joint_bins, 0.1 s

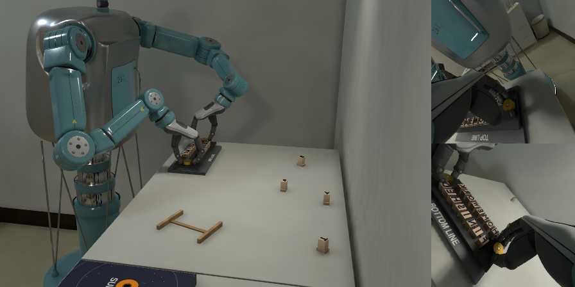R joints 22 33 -49 134 6 -85 44, 385 -110 45, 3 1 -100, 96 27 3, 28, tips 15 25 124, 24 68 125, 7 68 126. L joints 82 30 -98 88 115 -80 -103, 385 113 45, -4 -1 -100, 90 43 -4, 28, tips 15 -25 124, 24 -69 126, 7 -67 125. Torso joints 267. Base. Camera 762 -1433 564, -20 93 -32, 98 21 0

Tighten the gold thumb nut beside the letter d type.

128 128 128 128 128 128 128 61 128 130 128 128 127 128 128 126 128 128 128 128 128 128 128 128 61 128 126 129 128 130 128 128 130 128 128 128 128 128
